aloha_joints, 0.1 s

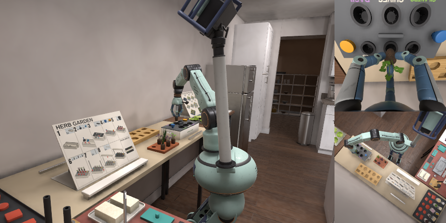R joints 59 42 68 8 67 -106, 310 -529 148, 0 0 -100, 72 70 0, 25, tips 0 -20 146, 18 10 146, -18 10 146. Torso joints 275. Base. Camera -86 1150 517, 27 -94 -19, -96 -28 3
[1.035, 0.729, 1.183, 0.133, 1.165, -1.852, 0.17, 0.000, -0.020, 0.146, 0.018, 0.010, 0.146, -0.018, 0.010, 0.146, 0.275, 0.000, 0.000, 0.000]

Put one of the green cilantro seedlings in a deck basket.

[1.034, 0.723, 1.192, 0.133, 1.155, -1.852, 0.07, 0.000, -0.016, 0.144, 0.014, 0.008, 0.144, -0.014, 0.008, 0.144, 0.275, 0.000, 0.000, 0.000]
